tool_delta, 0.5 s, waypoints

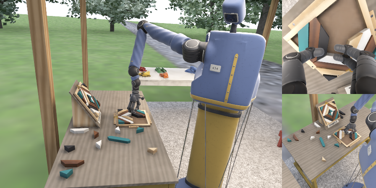R -11 759 1564, 0 100 -2, -50 -2 -87, 26, tips 0 -25 159, 15 23 161, -15 23 160. Base. Camera 1659, 2 35 94, 100 -6 0

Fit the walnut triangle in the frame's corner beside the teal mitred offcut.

R478623502502501420499t500500500i500500500m500500500 B500500500
